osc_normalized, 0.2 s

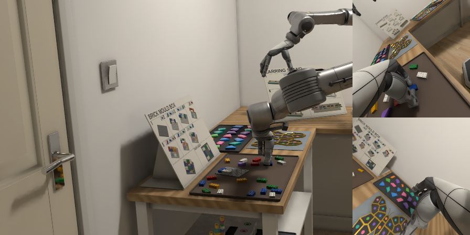R 526 -421 297, 0 0 -100, 100 0 0, 104, tips 9 -10 133, 25 112 135, 7 113 135, -11 113 131. L 556 -28 13, 0 0 -100, 6 100 0, 2, tips 18 -37 122, 19 -64 123, 7 -47 79, -11 -44 70. Camera 469 1637 528, 24 -95 -19, -97 -23 -6

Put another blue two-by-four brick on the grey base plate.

[0.000, 0.000, 0.000, 0.000, 0.000, 0.000, -1.00, 0.000, 0.000, 0.000, 0.000, 0.000, 0.000, 0.000, 0.000, 0.000, 0.000, 0.000, 0.000, 0.000, -0.001, 0.037, 0.000, 0.000, 0.000, 1.00, 0.000, -0.008, -0.002, 0.000, 0.000, 0.000, -0.001, 0.000, -0.009, -0.001, 0.000, -0.008]
